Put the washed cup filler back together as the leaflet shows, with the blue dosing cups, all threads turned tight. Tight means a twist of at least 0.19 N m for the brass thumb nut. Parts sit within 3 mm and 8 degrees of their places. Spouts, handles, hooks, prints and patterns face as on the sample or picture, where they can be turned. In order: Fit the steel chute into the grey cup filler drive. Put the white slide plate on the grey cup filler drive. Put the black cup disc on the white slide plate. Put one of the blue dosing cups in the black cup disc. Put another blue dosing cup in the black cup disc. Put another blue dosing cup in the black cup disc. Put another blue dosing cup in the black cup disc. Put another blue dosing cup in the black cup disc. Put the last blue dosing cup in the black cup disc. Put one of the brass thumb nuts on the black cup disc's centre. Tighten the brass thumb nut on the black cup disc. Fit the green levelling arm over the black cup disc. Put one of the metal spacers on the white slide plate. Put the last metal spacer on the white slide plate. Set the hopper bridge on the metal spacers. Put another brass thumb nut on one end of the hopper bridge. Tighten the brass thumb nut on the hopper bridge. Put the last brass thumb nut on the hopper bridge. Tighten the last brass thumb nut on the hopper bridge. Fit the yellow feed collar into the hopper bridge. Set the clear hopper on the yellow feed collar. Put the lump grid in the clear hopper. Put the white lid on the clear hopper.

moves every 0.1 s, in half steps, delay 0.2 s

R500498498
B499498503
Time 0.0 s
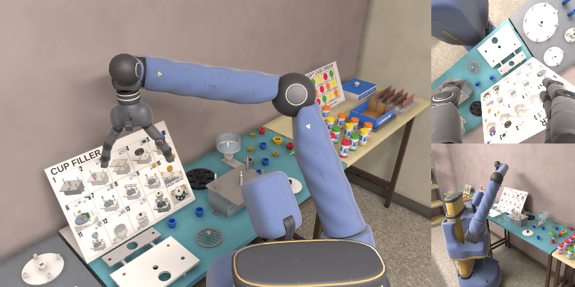C531 R442650485500600500400500494152t500408677i515590678m485590678e551607495

B495494512
B490488525
B485481537
B481476547
B477471556
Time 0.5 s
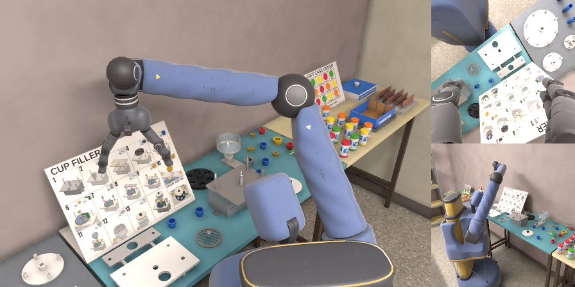C531 R442650475500600500401500487152t500408677i515590678m485590678e551607491

B474466564
B473463570
B471461574
B470460577
B470460575
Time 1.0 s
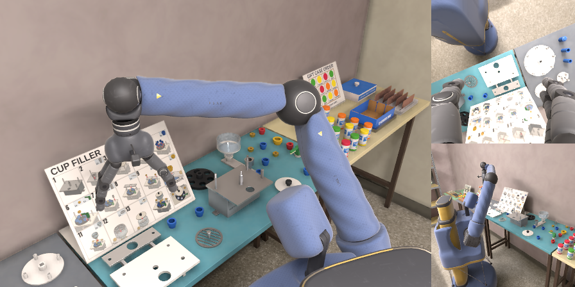C531 R452650437500600500407500463152t500408677i515590678m485590678e552607480

B471460575
R504498500 B473463571
B475467564
B477471555
B481476546
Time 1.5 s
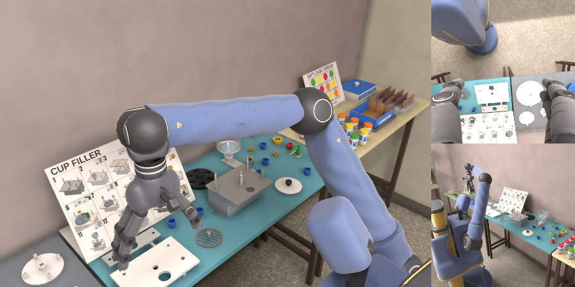C531 R472650400500600500420500440152t500408677i515590678m485590678e557607468

B486481536
B490487524
B495494511
hold
hold
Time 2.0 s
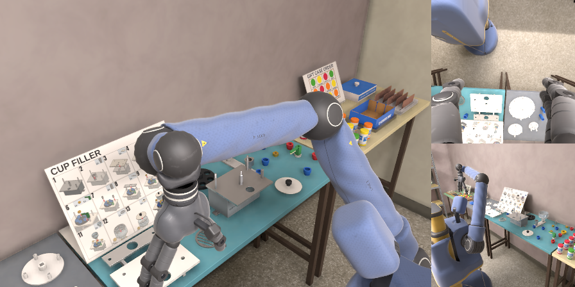C531 R484650386500600500428500431152t500408677i515590678m485590678e560607463

hold
hold
hold
hold
hold
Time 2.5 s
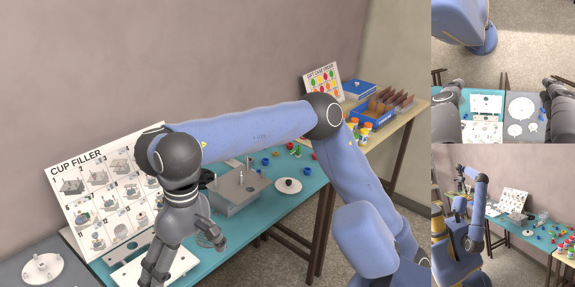C531 R484650385500600500428500431152t500408677i515590678m485590678e560607463

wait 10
R502496498
R502492498e498494502
R502482500e498484502
R502470500e498472502
R502462498e498464502
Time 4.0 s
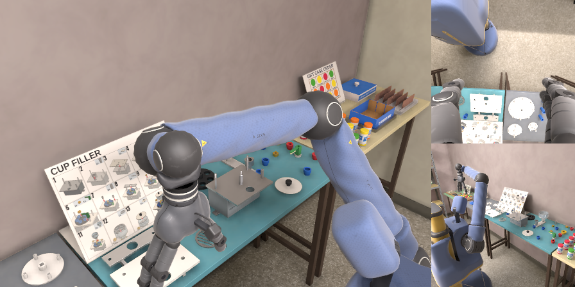C531 R484648385500600500428500431152t500408677i515590678m485590678e560606464

R502452498e498460502
R502448498e498460504
R502450500e498460504
R502456498e498460502
R502458498e498460500
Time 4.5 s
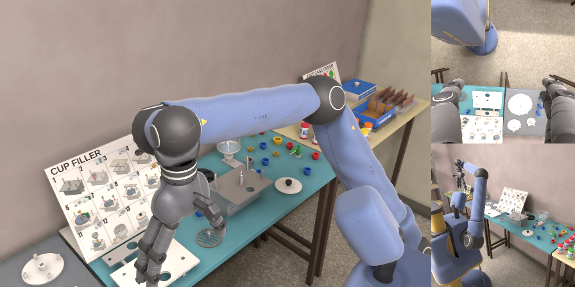C531 R484636385500600500428500431152t500408677i515590678m485590678e560595464

R502456498e498460502
R502456500e498460502
R502460500e498460502
R502458498e498460500
R502458498e498462500
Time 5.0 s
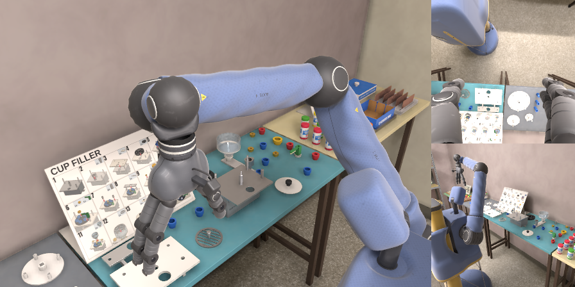C531 R484624386500600500428500431152t500408677i515590678m485590678e560583464

R502460498e498462502
R504460498e498460502
R504458498e498460502
R502456498e498460502
R502456500e498460502
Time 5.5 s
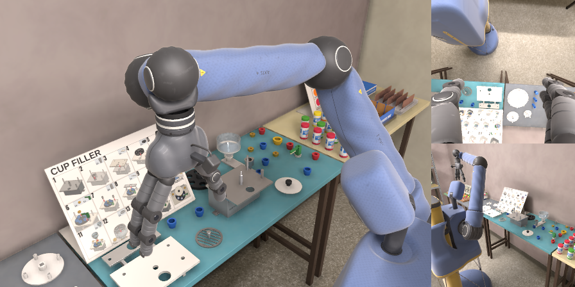C531 R484613385500600500428500431152t500408677i515590678m485590678e560572464

R502460500e498460502
R502458498e498460502
R502462498e498460500
R502470498e496462500
R502480498e496474500
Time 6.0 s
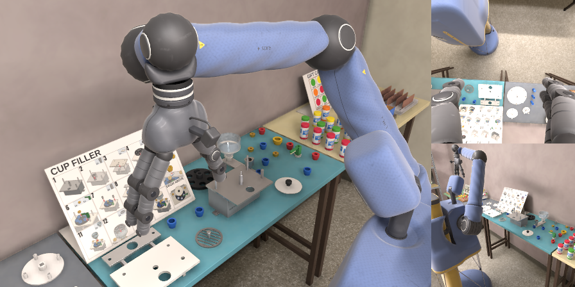C531 R484602385500600500428500431152t500408677i515590678m485590678e560561464

hold
hold
hold
hold
hold
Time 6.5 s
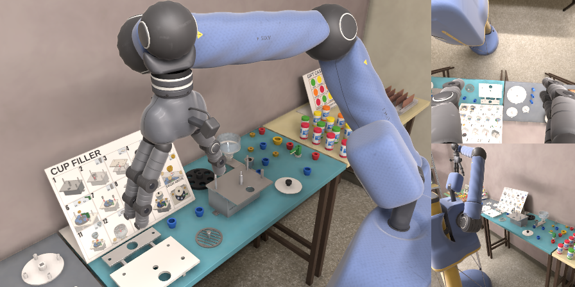C531 R484600385500600500428500431152t500408677i515590678m485590678e560557463

hold
R504498500500502500500
R504498502500506498500
R507496505500510496500
R511496507500516496500
R513494509500522496500
R515494512499528494500
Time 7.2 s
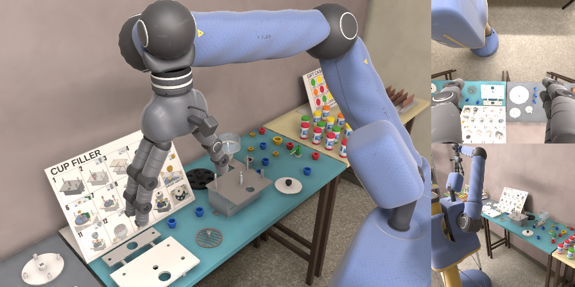C531 R485600387502600500423502436152t500408677i515590678m485590678e561557465

R516492514499532492500
R516492516499538490500
R518494518499542488500
R520492520501548488500
R518492520501554488500
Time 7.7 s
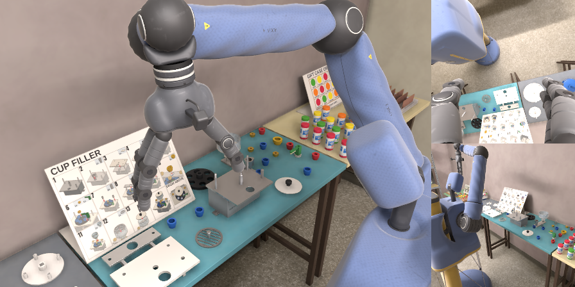C531 R489599391510599497407509465152t500408677i515590678m485590678e566555470

R518492522500558486500
R517492524499562486500
R513494527500566486500
R513494527500572484500
R509494529500576482500
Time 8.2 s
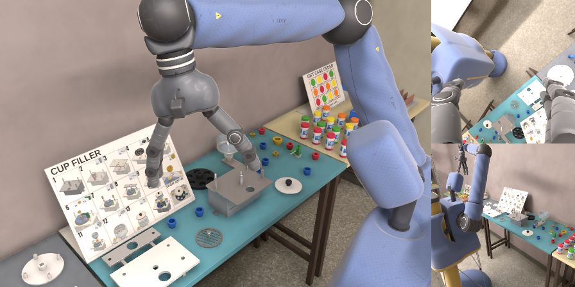C531 R493597398520597489405522521152t500408677i515590678m485590678e574552479

R503496532502578482500
R500500536502582480500
R498500538502584480500
R495502545502586480500
R491506551502588480500
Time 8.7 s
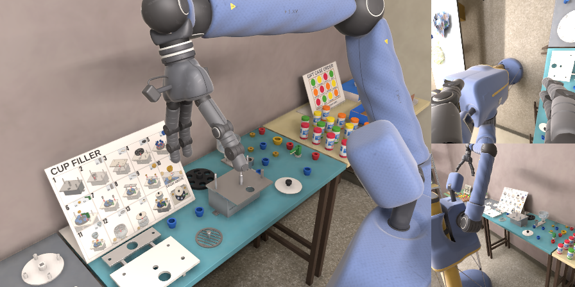C531 R494597407524593472452536580152t500408677i515590678m485590678e585551491

R486512558504592477500
R485514564503592475500
R484518572503592475500
R485524582503596475500
R487528588503596475500e565504543
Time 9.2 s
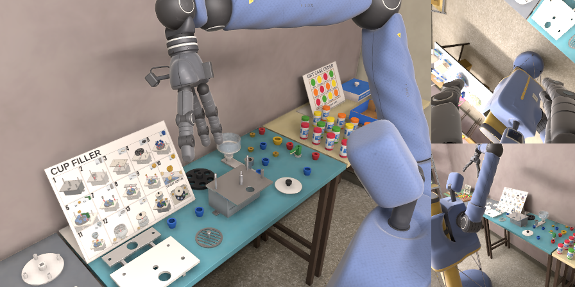C531 R490601425514589457540535585152t500408677i515590678m485590678e600550503

R490530594501594474500e561508544
R493538605503596474500e562508538
R502542608503594474500e562508534
R510544612503592472500
R516548615503592472500
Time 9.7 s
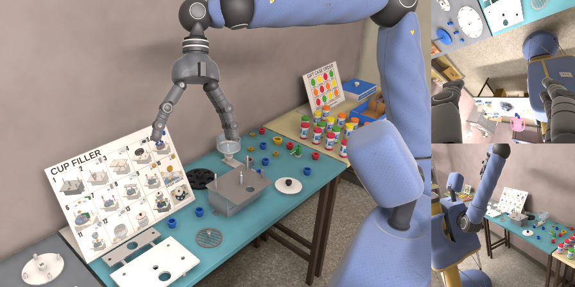C531 R488611453495588453597514517152t500408677i515590678m485590678e616553516

R523552616503590474500
R532554615503586475500e555514528
R543556616503584474500e551516529
R551558615505582473500e549514525
R556558609505578475500
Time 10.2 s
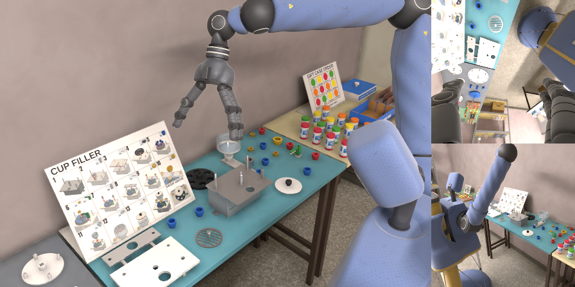C531 R495626487482591463577489437152t500408677i515590678m485590678e633558526

R561556600506574477500
R569554595506570477500e542514516
R572552589508568477500e538516516
R575550584508564477500e534516516
R574546573508558479500e532516515
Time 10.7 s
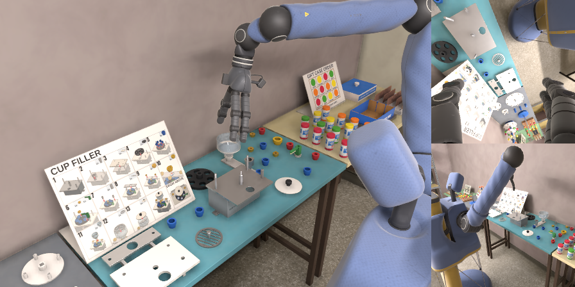C531 R513643516481596479513481403152t500408677i515590678m485590678e647564534

R573542565508554481500e530514513
R572538557508550481500e527514511
R570532549508546483500
R565530543506540485500
R558524536507534487500e519512510
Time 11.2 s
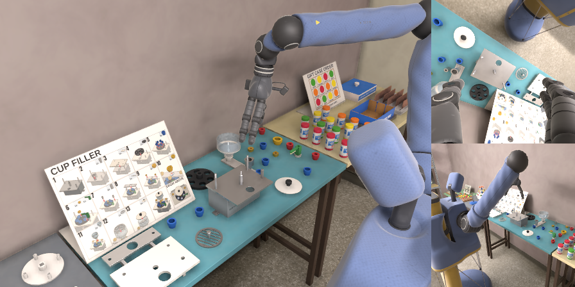C531 R534655536489599492460488409152t500408677i515590678m485590678e656569538

R554522530507530487500e513512511
R547518523507526489500e509510509
R538514516505522489500e509508507
R530508513503516492500e507506505
R521506508503510494500e504506504
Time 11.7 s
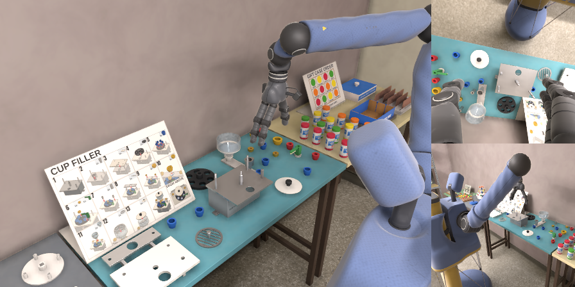C531 R548662545497600498435497424152t500408677i515590678m485590678e662573541

R514502502504506496500
R506500499502504498500
hold
hold
hold
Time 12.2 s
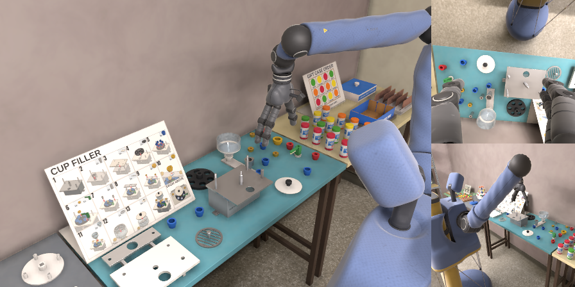C531 R552663547500600500430500428152t500408677i515590678m485590678e662573541

R500496496
hold
R499494494
R499494492
hold
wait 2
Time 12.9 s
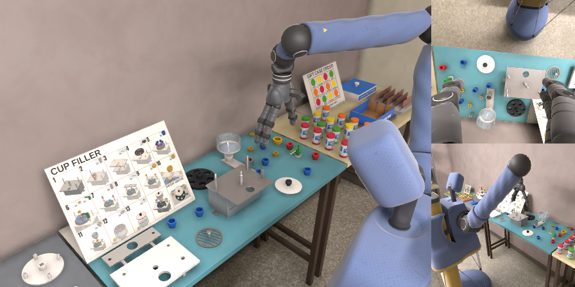C531 R551662546500600500430500428152t500408677i515590678m485590678e662573541

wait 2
Re503500508
hold
Re503496510
Re503494512
R500498498e503492514
Re503494514
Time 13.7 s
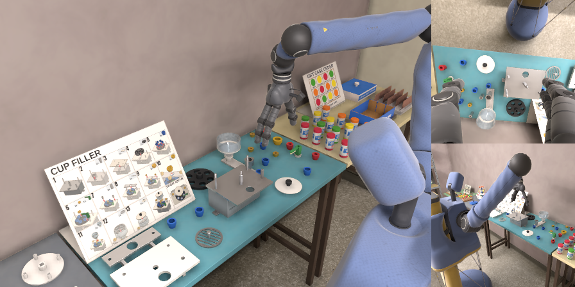C531 R551662546500600500430500428152t500408677i515590678m485590678e662571542

Re503494514
Re504492516
Re502488516
Re502488518
Re502488518
